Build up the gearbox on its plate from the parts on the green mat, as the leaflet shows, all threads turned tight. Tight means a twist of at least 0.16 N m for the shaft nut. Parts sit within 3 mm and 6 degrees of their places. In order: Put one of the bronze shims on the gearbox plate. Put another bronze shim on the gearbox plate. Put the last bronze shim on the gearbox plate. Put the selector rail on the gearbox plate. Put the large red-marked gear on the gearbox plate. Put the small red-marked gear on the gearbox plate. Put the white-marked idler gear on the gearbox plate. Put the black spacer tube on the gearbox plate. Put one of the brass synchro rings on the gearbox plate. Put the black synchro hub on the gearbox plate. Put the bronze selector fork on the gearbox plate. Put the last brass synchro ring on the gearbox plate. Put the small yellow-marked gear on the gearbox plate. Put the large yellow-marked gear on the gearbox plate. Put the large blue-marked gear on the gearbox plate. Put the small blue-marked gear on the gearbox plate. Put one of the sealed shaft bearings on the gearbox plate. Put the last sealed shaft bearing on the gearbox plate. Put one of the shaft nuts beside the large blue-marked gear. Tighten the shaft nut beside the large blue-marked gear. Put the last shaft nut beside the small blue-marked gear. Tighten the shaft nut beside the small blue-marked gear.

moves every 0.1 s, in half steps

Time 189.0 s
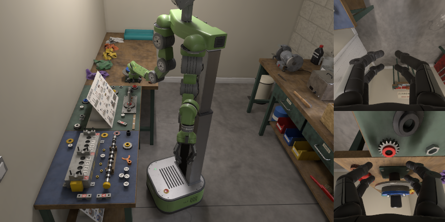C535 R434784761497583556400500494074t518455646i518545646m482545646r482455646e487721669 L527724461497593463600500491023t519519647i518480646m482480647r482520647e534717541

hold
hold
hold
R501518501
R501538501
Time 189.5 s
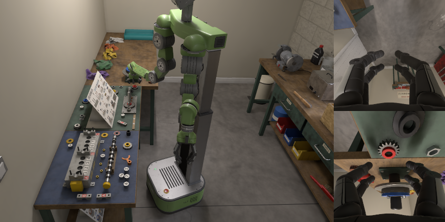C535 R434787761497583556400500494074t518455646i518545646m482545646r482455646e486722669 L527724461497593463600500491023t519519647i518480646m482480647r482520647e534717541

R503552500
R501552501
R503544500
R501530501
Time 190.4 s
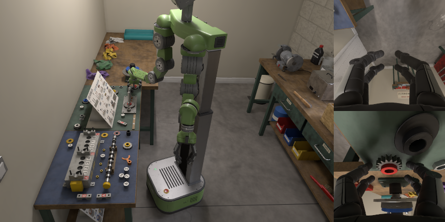C535 R434798761496583556400500494074t518455646i518545646m482545646r482455646e485723671 L527724461497593463600500491023t519519647i518480646m482480647r482520647e534717541

Rt500509500i500491500m500491500r500509500
Rt500513500i500488500m500488500r500512500
Rt500512500i500488500m500488500r500512500
Rt500512500i500488500m500488500r500512500
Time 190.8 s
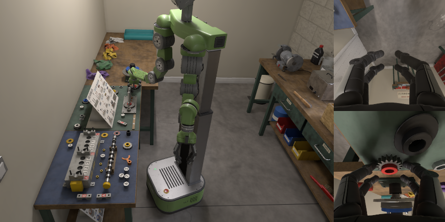C535 R434798761496583556400500494054t518467647i518537646m482533647r482467646e485723671 L527724461497593463600500491023t519519647i518480646m482480647r482520647e534717541

Rt500498500i500488500m500488500r500512500
Ri500500501m500488500r500512500
Rm500488500r500512500
Ri500502500m500488500r500512500
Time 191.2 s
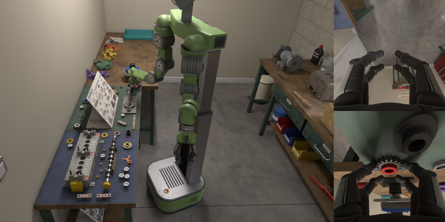C535 R434798761496583556400500494055t518464647i518535647m482519647r482481647e485723671 L527724461497593463600500491023t519519647i518480646m482480647r482520647e534717541

Rt500512498i500484497m500488496r500511496
Rt500523494i500468490m500477488r500522488
Rt500530490i500457482m500470480r500529480
Ri500458483m500478485r500523486
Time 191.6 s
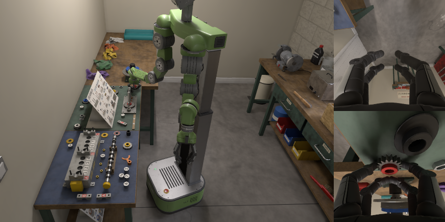C535 R434798761496583556400500494047t518469646i518532646m482505640r482495640e485723671 L527724461497593463600500491023t519519647i518480646m482480647r482520647e534717541

Rt500531489i500456482m500478487r500522488
R503500500i500457482m500479488
R503498500
R501494501m500478487
R501488501
R501482501t500527492i500460485m500481490r500518490
R500484500t500528490i500458483m500479488r500520488
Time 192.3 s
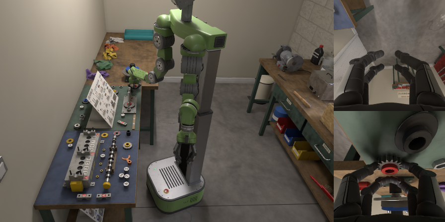C535 R434796761496583556400500494047t518469646i518532646m482505641r482495641e485723670 L527723461497593463600500491023t519519647i518480646m482480647r482520647e534717541

Rt500525492i500462486m500482490r500517491
Rt500528490i500458483m500479487r500520488
Rt500529490i500456482m500478487r500522487
R501496501t500530489m500477486
R499486499500494500500
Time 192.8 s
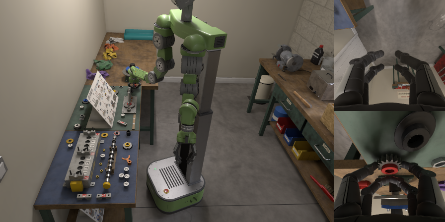C535 R434795761497583556400500494047t518469646i518532646m482505641r482495641e485723670 L527724461497593463600500491023t519519647i518480646m482480647r482520647e534717541

R495474494499486499500
R491458490496474498500
R486440488494462500500
R481422485494452500500
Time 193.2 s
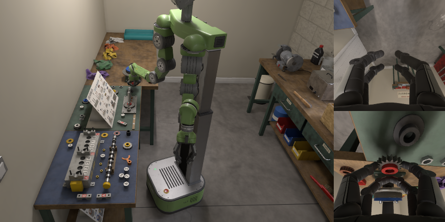C535 R431787759487584552403501475047t518470646i518532646m482505641r482495641e488722668 L527723461497593463600500491023t519519647i518480646m482480647r482520647e534717541

R477410480493444498500
R474402478494438497500
R473398476494434497500
R473398473493434495500
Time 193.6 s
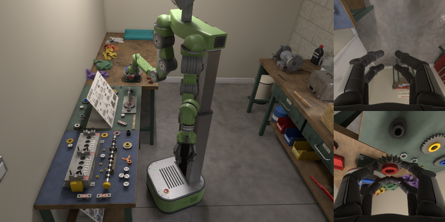C535 R425767754469587538423501436047t518470646i518532646m482505641r482495641e490718667 L527724461497593463600500491023t519519647i518480646m482480647r482520647e534717541

R473398470495434494500
R476400465496432496500
R478404458497432497500
R484410444499432499500
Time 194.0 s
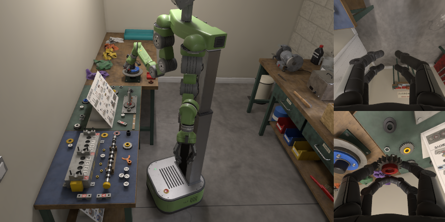C535 R419746745458589518463501407047t518470646i518532646m482505641r482495641e487711673 L527723461497593463600500491023t519519647i518480646m482480647r482520647e534717541

R493422430499432501500
R508452417498434504500
R520484409498434507500
R527510411497434508500e524490467
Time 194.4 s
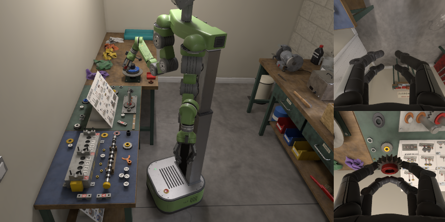C535 R420736728452588495512501401047t518470646i518532646m482505641r482495641e489707670 L527724461497593463600500491023t519519647i518480646m482480647r482520647e534717541

R528524421495434507500
R526530428494434505500
R523534436496434504500
R521534443496432504500
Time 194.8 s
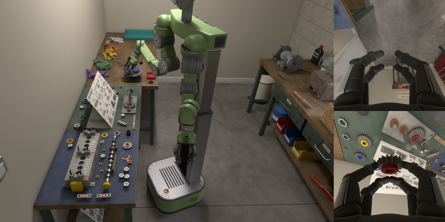C535 R425742711456585471557501418047t518470646i518532646m482505641r482495641e492705666 L527724461497593463600500491023t519519647i518480646m482480647r482520647e534717541

R518534446496432504500
R517536447496434501500
R517536450497436500500
R513534461499448501500
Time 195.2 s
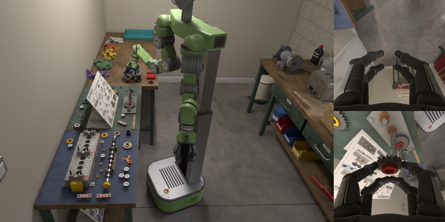C535 R429750699475583451589500454047t518470646i518532646m482505641r482495641e489701668 L527724461497593463600500491023t519519647i518480646m482480647r482520647e534717541

R510532475499462501500
R508520488499480501500
hold
hold
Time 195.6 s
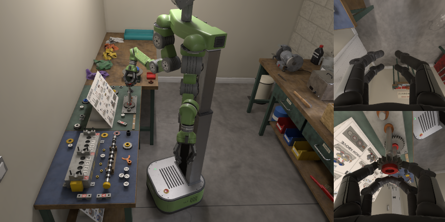C535 R430754695483583446596500471047t518470646i518532646m482505641r482495641e488701668 L527724461497593463600500491023t519519647i518480646m482480647r482520647e534717541

hold
R500512500
R499526501499500499500
R499526501
